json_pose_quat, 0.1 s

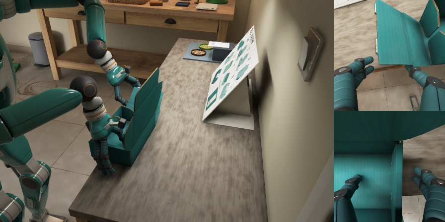R 562 -42 818, 32 -3 -95, -1 -100 3, 114, tips 0 -71 144, 12 60 147, -12 61 147. L 508 264 836, 56 2 -83, -20 -97 -16, 69, tips 0 44 146, 12 -43 147, -12 -42 147. Base. Camera 837 -563 1383, -18 80 -57, 97 24 2
{"right": {"position": [0.562, -0.042, 0.818], "rotation": [0.015, 0.987, -0.001, 0.160], "gripper": 0.114, "thumb": [0.000, -0.071, 0.144], "index": [0.012, 0.060, 0.147], "middle": [-0.012, 0.061, 0.147]}, "left": {"position": [0.508, 0.264, 0.836], "rotation": [0.048, -0.948, 0.121, -0.289], "gripper": 0.069, "thumb": [0.000, 0.044, 0.146], "index": [0.012, -0.043, 0.147], "middle": [-0.012, -0.042, 0.147]}, "base": [0.000, 0.000, 0.000]}

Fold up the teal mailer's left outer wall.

{"right": {"position": [0.558, -0.045, 0.800], "rotation": [0.046, 0.987, 0.004, 0.151], "gripper": 0.099, "thumb": [0.000, -0.063, 0.146], "index": [0.012, 0.060, 0.146], "middle": [-0.012, 0.060, 0.147]}, "left": {"position": [0.514, 0.258, 0.844], "rotation": [-0.033, -0.945, 0.142, -0.292], "gripper": 0.066, "thumb": [0.000, 0.041, 0.146], "index": [0.012, -0.041, 0.147], "middle": [-0.012, -0.040, 0.147]}}
